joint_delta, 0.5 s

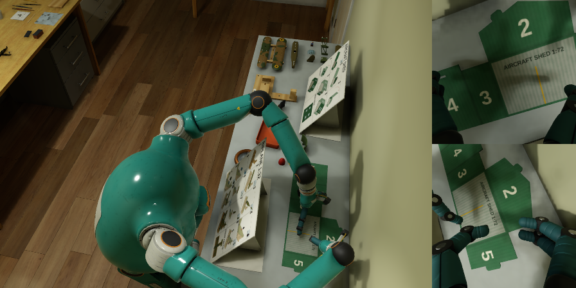R joints 87 52 -54 73 -79 76 -110, 605 -117 53, 2 50 -87, 83 -49 -26, 45, tips 0 -31 129, 12 30 130, -12 30 130. L joints 130 39 -119 86 -70 44 -59, 582 33 35, 23 -13 -96, -55 -84 -2, 126, tips 0 102 126, 12 -102 129, -12 -102 129. Torso joints 431. Base. Camera 243 -774 1393, -2 65 -76, 100 1 -2

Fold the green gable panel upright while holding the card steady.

R500500500500500500500501t500500501i500500500m500500500 L476485480514461460535500t500501500i500499500m500499500 B500500500
